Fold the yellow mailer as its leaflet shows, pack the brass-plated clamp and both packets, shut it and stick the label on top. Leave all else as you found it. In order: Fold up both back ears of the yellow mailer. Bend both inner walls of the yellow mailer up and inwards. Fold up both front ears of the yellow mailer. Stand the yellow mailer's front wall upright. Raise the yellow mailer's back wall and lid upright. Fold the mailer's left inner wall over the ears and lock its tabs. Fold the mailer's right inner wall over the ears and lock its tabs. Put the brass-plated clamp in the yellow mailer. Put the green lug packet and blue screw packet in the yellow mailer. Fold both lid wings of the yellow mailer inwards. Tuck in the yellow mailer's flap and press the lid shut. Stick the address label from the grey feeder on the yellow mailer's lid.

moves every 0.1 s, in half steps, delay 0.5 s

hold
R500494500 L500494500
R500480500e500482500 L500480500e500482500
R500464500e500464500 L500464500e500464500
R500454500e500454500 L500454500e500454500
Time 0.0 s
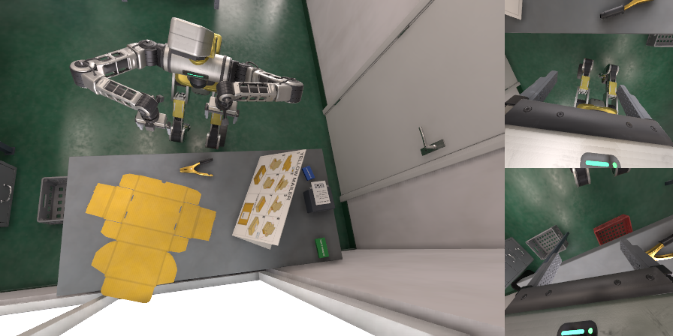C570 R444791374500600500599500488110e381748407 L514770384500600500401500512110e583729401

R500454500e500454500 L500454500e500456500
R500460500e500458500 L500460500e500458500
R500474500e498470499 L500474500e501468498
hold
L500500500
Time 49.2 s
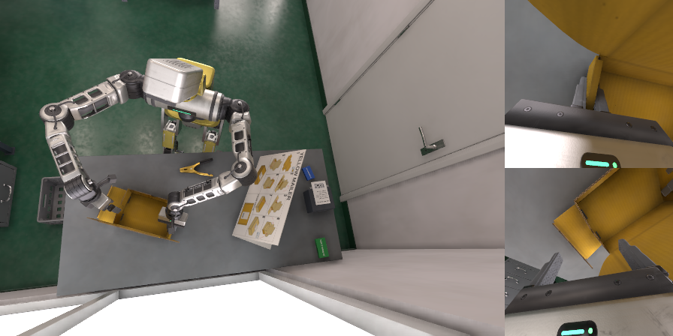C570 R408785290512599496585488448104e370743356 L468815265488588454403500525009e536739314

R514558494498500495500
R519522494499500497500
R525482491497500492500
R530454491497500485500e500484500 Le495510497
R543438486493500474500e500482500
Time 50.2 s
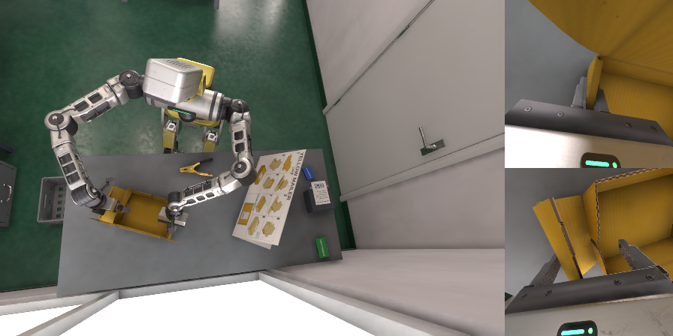C570 R411808288525597493594474476104e367756356 L468815265488588454403500525009e536739314

R485512499474518480500
R485520499480518503471
R496528495488516541500
R505530491494516571500
R505534487496514586500
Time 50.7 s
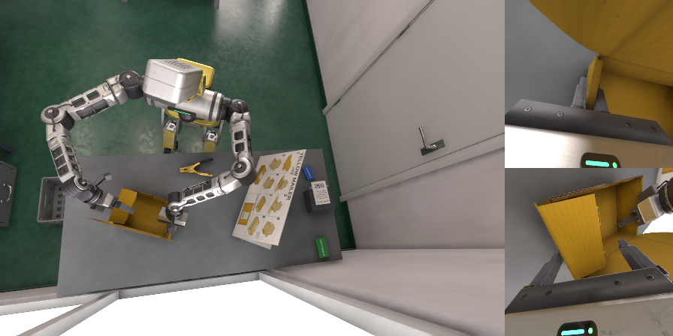C570 R421795285557578475576438480104e361760364 L468815265488588454403500525009e536739314

R496540482497510589495
R482544482503506581500
R475544483510502568483
R473540486509502543500
R479536489506500519490
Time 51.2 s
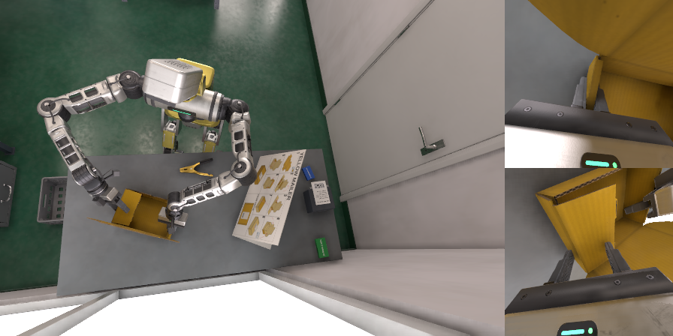C570 R419800285537581454584450480058e358759369 L468815265488588454403500525009e536740314

R481526493502500505484
R484528492501500503490
R488528489501502503490
R491526491504502502500
R495530488
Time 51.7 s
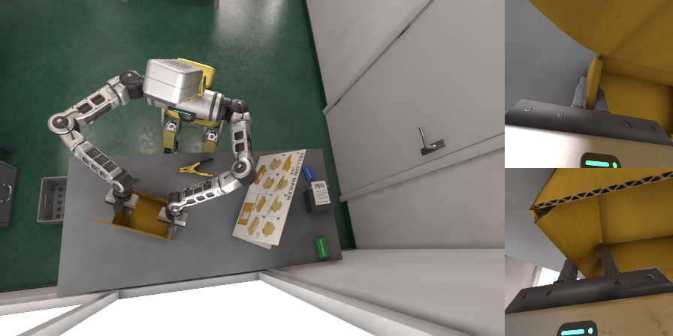C570 R416810281480588456597510476036e372753351 L467815265488588454403500525009e536740314

R496536487
R495540488503502504495
R497542492503502504509
R498542495
R497538496503502506503
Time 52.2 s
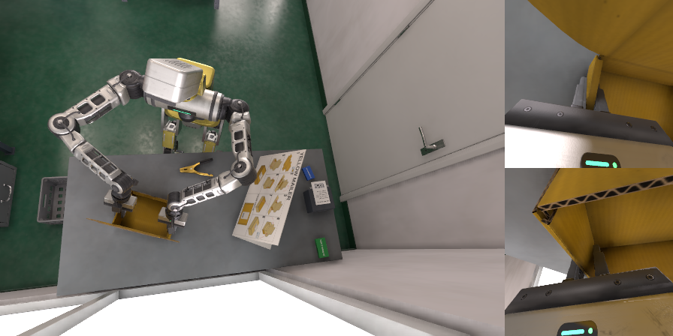C570 R413812281480588456597511476016e372754352 L467815265488588454403500525009e536740314

R497534496
R496532495501502503500
R496534495
hold
R494536495
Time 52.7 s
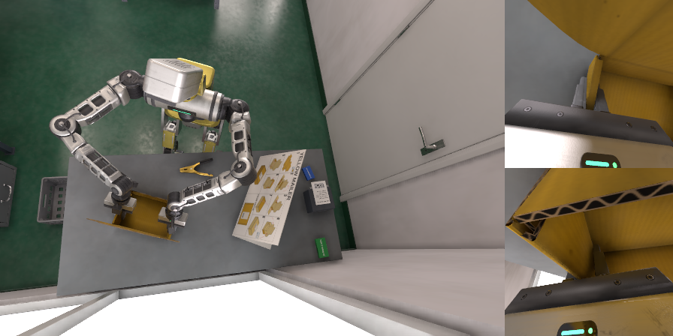C570 R413816279480588456597510476017e372755352 L468816265488588454403500524009e536740314

R494538495498502504494
hold
hold
hold
hold
hold
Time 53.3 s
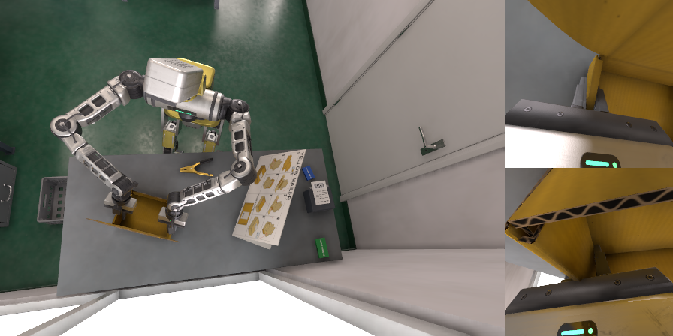C570 R413817279480588457597511477020e372756351 L468816265488588454403500524009e536740314

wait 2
R496534495500502504510
R496518495
R498500495496500503509
R502486496493500492500e487492511
R506480501490500479500e474492525
R505484503493502483500
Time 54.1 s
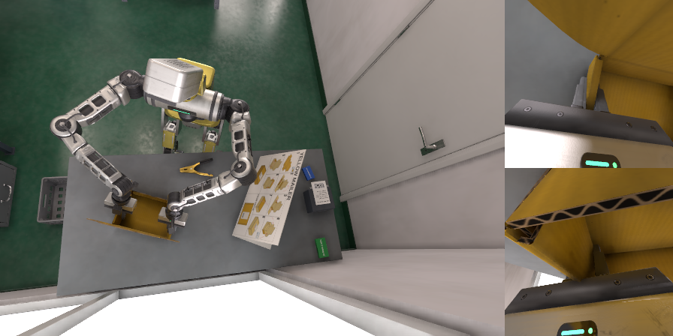C570 R413817279480588457597510476018e372756351 L468816265488588454403500524009e536740314

R502494501
hold
hold
hold
hold
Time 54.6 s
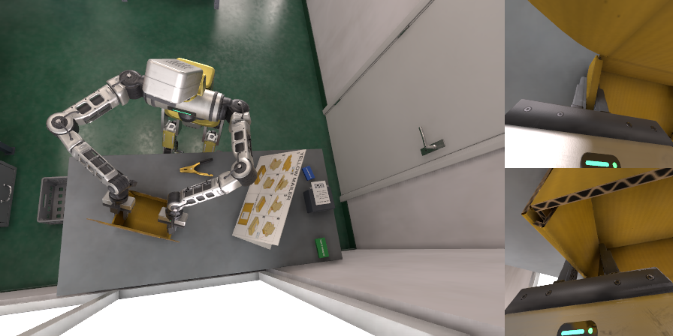C570 R413813280488588455597501476036e370754354 L468816265488588454403500524009e536739314

R498504499
R498506499
R499506497
R499506497
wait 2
R497502496502498513494
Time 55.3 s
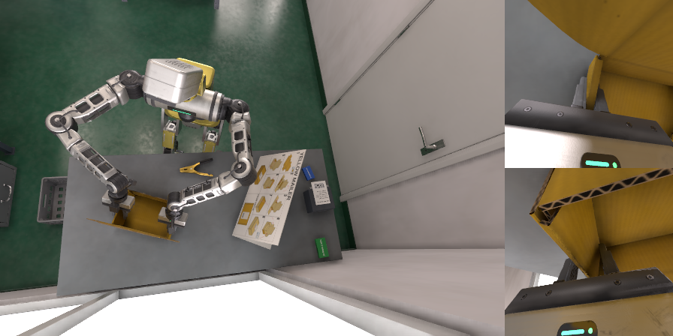C570 R414813280488588454597500475036e369754355 L467816265488588454403500524009e536739314

R495500493506498523484
R493502492506498519500
R490508493503500508491
R492512494
R495514493
R494520490
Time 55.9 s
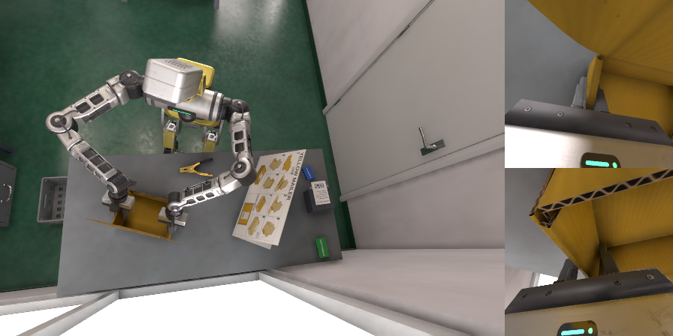C570 R413813280486588455597503476030e370754354 L467816265488588454403500524009e536739314

R493530487
R494538490
R493540492
R493538496
R493536496503502506510
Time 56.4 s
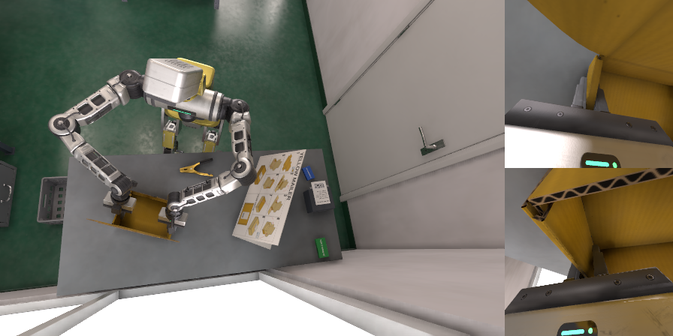C570 R413813279480588457597511477014e372753352 L468816265488588454403500524009e536739314

R492538498
R493536496
R493534496501502503500
R493534496
R493536496
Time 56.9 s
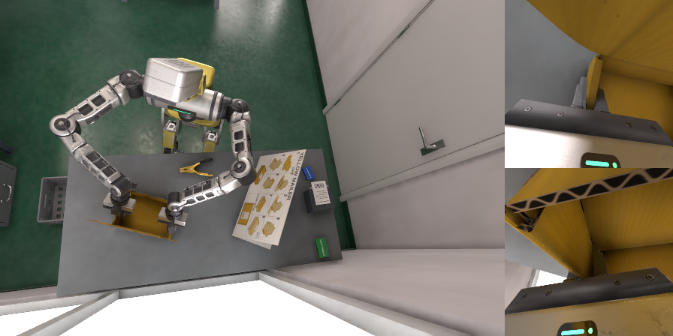C570 R412816278481587455597510477014e372755352 L468816265488588454403500524009e535740314

hold
R491536495498502504494
hold
R491536495498502504500
hold
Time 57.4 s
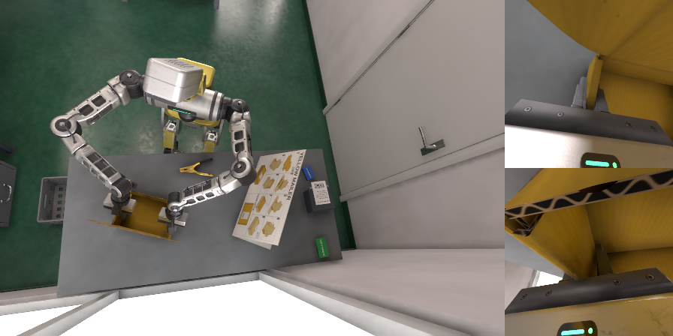C570 R412817278480588457597511477025e373755351 L468816265488588454403500524009e535740314

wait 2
R491528495498502504492
R491520495
R489518494
hold
R488522496
R488526496497500505510
